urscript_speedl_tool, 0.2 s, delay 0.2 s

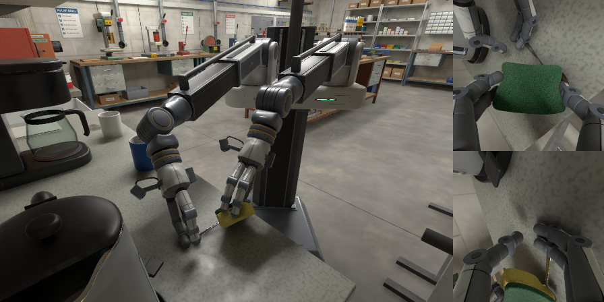R -68 351 337, 36 70 -62, -34 71 62, 14, tips 0 -16 145, 12 15 147, -12 15 147. L 17 321 390, -36 77 -53, 23 62 75, 73, tips 0 47 145, 12 -42 147, -12 -44 147. Camera 377, 0 44 90, 100 0 0

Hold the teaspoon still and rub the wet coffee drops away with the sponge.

speedl(in_tool([0.000, 0.000, 0.000, 0.00, 0.00, 0.00]), a=5) # right
rq_move(212) # right
set_thumb([0.000, 0.000, 0.000]) # right
set_index([0.000, 0.000, 0.000]) # right
set_middle([0.000, 0.000, 0.000]) # right
speedl(in_tool([-0.045, 0.018, -0.018, -0.22, -0.15, 0.09]), a=5) # left
rq_move(139) # left
set_thumb([0.000, 0.000, 0.000]) # left
set_index([0.000, 0.000, 0.000]) # left
set_middle([0.000, 0.000, 0.000]) # left
